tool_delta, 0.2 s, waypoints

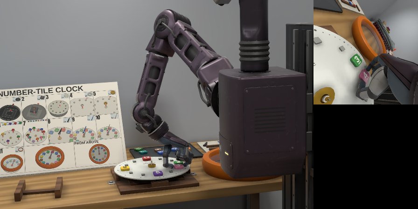R 47 458 1503, 7 98 -21, 96 -1 29, 18, tips 15 18 90, 14 61 92, 5 37 56, -9 36 48, -18 35 44. Base. Camera 1276, -1 17 99, 100 4 0

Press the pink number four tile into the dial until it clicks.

R497504489500500500499t499500500i500500500m500500505r500499505l501497503 B500500500
